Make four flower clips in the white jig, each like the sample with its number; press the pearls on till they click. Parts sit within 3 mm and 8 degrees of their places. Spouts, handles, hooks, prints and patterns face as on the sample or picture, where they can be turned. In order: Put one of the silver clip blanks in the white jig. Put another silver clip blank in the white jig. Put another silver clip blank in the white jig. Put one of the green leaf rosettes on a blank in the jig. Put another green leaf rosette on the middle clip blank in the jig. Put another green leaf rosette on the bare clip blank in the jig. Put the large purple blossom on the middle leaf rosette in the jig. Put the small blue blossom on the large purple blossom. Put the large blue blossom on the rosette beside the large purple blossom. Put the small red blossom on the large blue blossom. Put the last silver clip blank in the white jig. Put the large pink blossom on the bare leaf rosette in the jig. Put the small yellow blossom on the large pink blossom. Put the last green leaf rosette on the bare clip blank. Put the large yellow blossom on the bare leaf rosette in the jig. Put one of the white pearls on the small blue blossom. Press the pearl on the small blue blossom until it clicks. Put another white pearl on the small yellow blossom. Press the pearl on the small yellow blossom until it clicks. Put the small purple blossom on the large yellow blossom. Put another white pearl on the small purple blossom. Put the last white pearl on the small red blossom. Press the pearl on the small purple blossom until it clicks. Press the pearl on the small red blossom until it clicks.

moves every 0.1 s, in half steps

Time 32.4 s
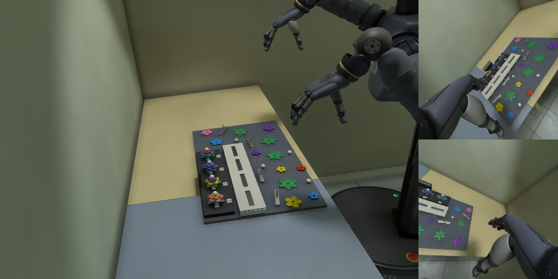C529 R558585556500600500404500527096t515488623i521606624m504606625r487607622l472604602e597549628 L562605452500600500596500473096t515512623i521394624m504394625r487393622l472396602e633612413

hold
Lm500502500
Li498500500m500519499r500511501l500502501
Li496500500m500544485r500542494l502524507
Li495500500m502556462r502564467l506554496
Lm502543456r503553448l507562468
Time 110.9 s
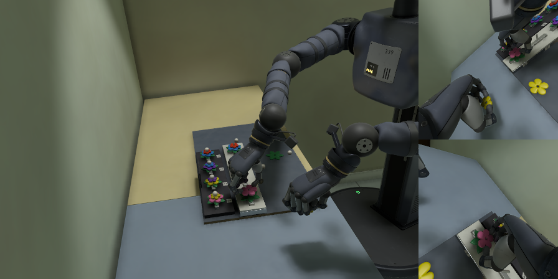C529 R512655445500600500412500452017t517524606i517569608m506544568r491541560l479540554e556595534 L544645409500600500600500507009t517471606i518437608m506457572r490460564l479460557e648596402

R500514500 Li500502499
R501510498
hold
Lt500499500
Lm500500499l501500499
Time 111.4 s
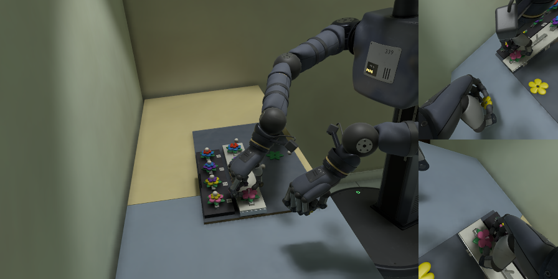C529 R512657445500600500412500452017t517524606i517569608m506544568r491541560l479540554e557596534 L544645409500600500600500507009t517471606i518437608m506457572r490460564l478460558e648596402

Lr500499499
Rt500501500l500500501
Rt500501500i500499500l500500501
Rt500499500i500501500l500500499 Lm500500501
R499500502t500498500i500502500l500500499 Lr500500501
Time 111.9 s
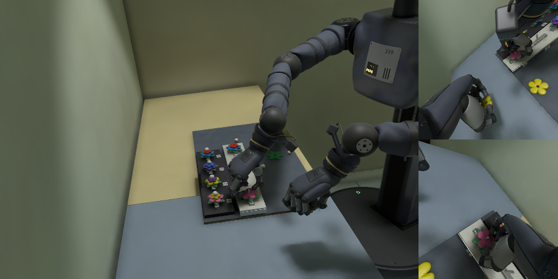C529 R512657445500600500412500452017t517524607i517569608m506544568r491541560l479540555e557596534 L544645409500600500600500507009t517471606i518437608m506457571r490459563l479460557e648596402

Rt500496500i500504500 Li500501499l500500501
Rt499495500i499505500 Lt500501500
Rt499493500i499508499m500500503r500500502l500500502
Rm500500504l500500503 Lm500500501
Rm500500505l500500503 Lt500498499i500502499
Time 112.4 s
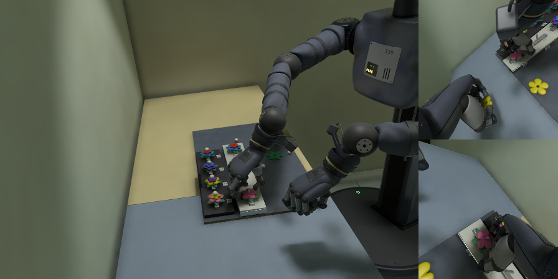C529 R512657445500600500412500452027t516517607i516576608m506543570r491541561l478540555e557596534 L544645409500600500600500507010t517472607i518438608m506457572r491459564l479460558e648596402

Ri500501500r499500502l500500503 Lt500497499i500503499m500500498r500500498l500500499
R502498501m500500502 Ll500500498
R502492501r500500502 L494500506m500500497r499500497
R501484503m500500501r500500502 L490500513500498500500m500500498l500500498
R505484512500490500500l500499501 L484500519500496500500t500499499
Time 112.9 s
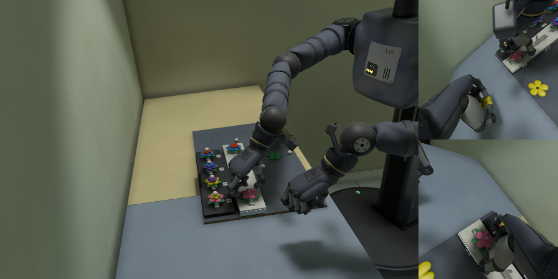C529 R512655445500600500412500452030t516516607i516578607m506543574r490541564l478540558e556596534 L543645410500600500600500507008t518470607i518437608m507457570r490459562l479460556e647596402

R512486528500480500500 L479500525500496500500i500502499
R521492547498472499500r500499501 L472502532499494502500t500500499m500500501r500500501l500500501
R532498565499468497500l501500501 L467502536500494500500
R538502578499466497500 L462504545500492500500m500500502r500500502
R541504584498466496500 L456504548500490500500m500500502l501500501
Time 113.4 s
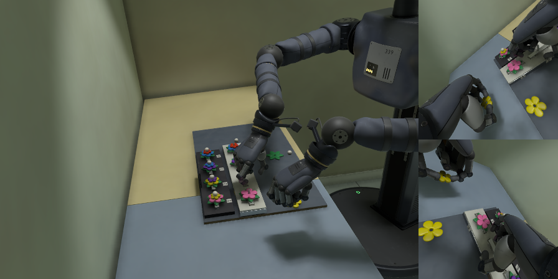C529 R519654459500600499428500431030t516516607i516578607m506543574r490540566l479539560e544593556 L535646419500600500599500513009t518471606i518438608m507457570r490460562l478460557e638597405

R544504588498464496500 L453504553498490499500
R545506589499464497500 L449502556497490501500
R545506589499464497500 L448504558499488502500
R544508588500464496500 L452506555500488500500m500500499
R542510587500466496500 L456506551500488500500e447498536
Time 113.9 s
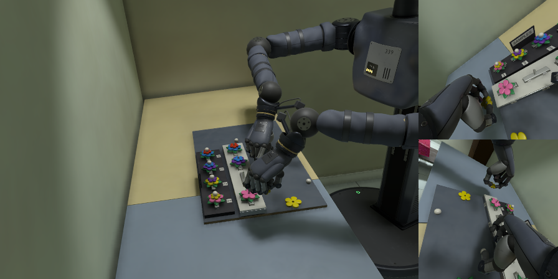C529 R531655483502600498455499411030t516516607i516578607m506543574r490540566l479539560e539593585 L521647434500600500597500524009t518471606i518437608m507457571r490459563l479460557e622599414

R540510582500466496500 L459506546499488502500
R537510572500466496500 L467508536500490500500
R530512559499470497500 L475512527500492500500
R519512539499476497500 L484512516500492500500
R510510522500482496500 L493512508500494500500
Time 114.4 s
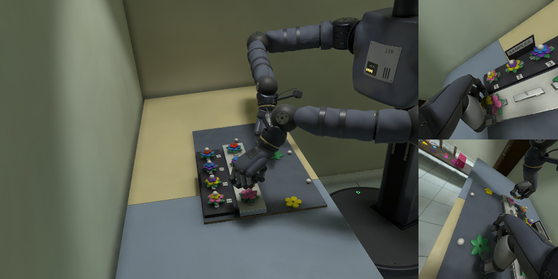C529 R540658501505600498482499402030t516516607i516578607m506543574r490540566l479539560e541593603 L513650443500600500594500533009t518471606i518438608m507457571r490459563l479460557e612600422

R504506509502490497500 L498508503
hold
hold
hold
hold
R502512501 L501502498500502500500
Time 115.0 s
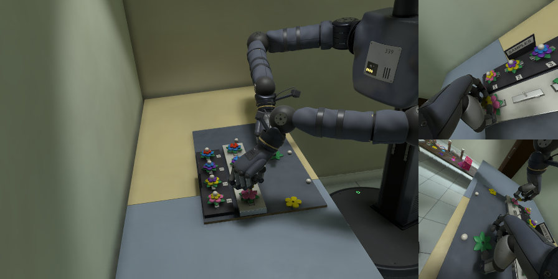C529 R540659502507600499486500401030t516516607i516578607m506543574r490540566l479539560e541593604 L513651444500600500594500534009t518471606i518438608m507457571r490459563l479460557e611600422

R503524499 L501506498501506503500
R501526498 L500508500
R500520500499500502500 L502508501500502500500
R499516502 L502510501
R499510502 L500510500
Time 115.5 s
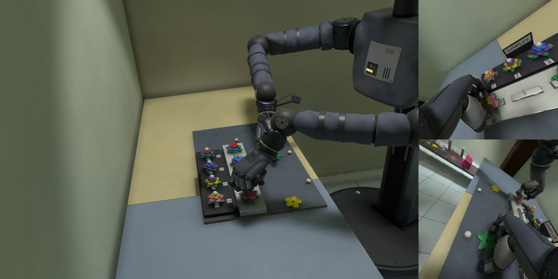C529 R541665502506600499486500401030t516516607i516578607m506543574r490540566l479539560e542596603 L513653443500600500595500531009t518471606i518438608m507457571r490459563l479460557e612602422

R500504500 L500512500
L500514500
L500510500
hold
Lt500499500r500500499l500500499
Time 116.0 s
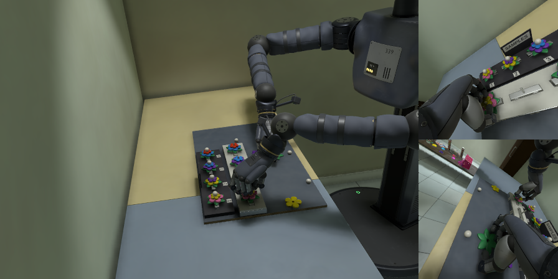C529 R541665502506600499486500401030t516516607i516578607m506543574r490540566l479539560e542596603 L513655444499600500595501531009t518471606i518438608m507457571r490459563l479460557e612603422

hold
hold
hold
Rt500505499i500495500 Li500501500
Li500501500
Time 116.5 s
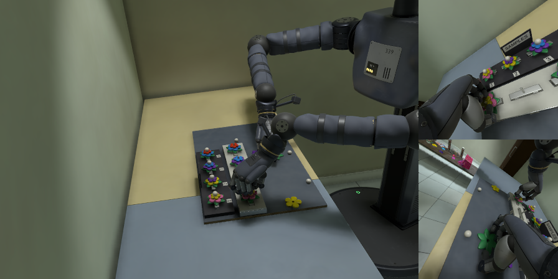C529 R541665502506600499486500401027t516517607i516576607m506543574r490540566l479539560e542596603 L513655444500600500595500531008t518470606i518437608m507457571r490460562l478460556e612603422

Ri501495500 Lt500502500i500498500
Rt500501500i500499500m500500499l500500499 Lt500504500i500497500
Rt500501500i500498500m500500497r500500498l500500497 Lt500505502i500496500
Rt500502500r500500497 Lt499508500i499491500m500500501r500500501l500500501
Rm500500497r500500497 Lt499508501i499490500m500500502r500500502l500500502
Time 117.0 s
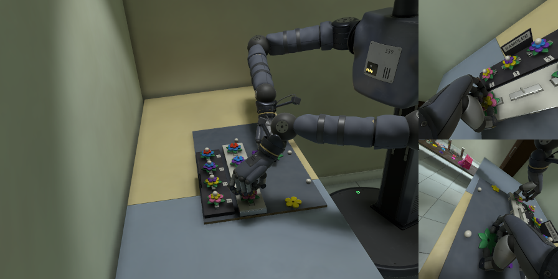C529 R541665502506600499486500401022t516521606i517573607m506543572r490540564l479539557e542596603 L513656443500600500595500531019t517477607i517430608m507457571r490460563l478460557e612603422

Ri500498500m500500497r500500497l501500498 Lt499506500m500500503
Rt501502500i501497500m500500497l501501498 Lt499503500r500500502
Rm500500497r500501498 Lr500500502l501500501
Rl500501498 Lm500500501
Ri500497499r500501499l500500499
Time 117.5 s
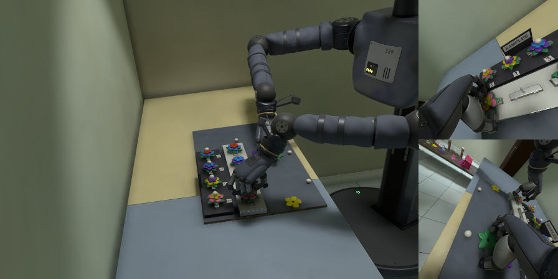C529 R541665502506600499486500401022t517521607i517573608m506543568r490541561l479540555e542596603 L513656443500600500595500531026t516482607i517425608m507457574r490460566l479460559e612603422

R500498500i500498499 L500496500l500501501
R498492499500504500500m500500501l500500501 L500490500
R492482490500512500500t500501500i500499500m500500502r500500501 L503484499500504500500
R482474476500522500500m500500503r500500502l500499502 L511478497500512500500
R473472463500530500500 L524480495500522500500
